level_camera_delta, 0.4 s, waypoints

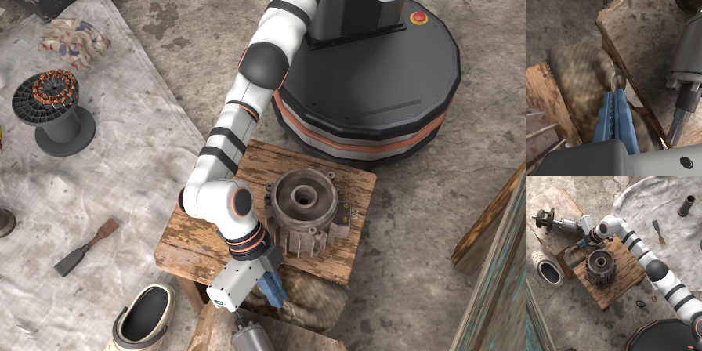R 2 895 257, 36 80 -48, -54 -24 -81, 3. Camera 1314, -2 88 48, 100 3 0

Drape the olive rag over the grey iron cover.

R515501533512490490497
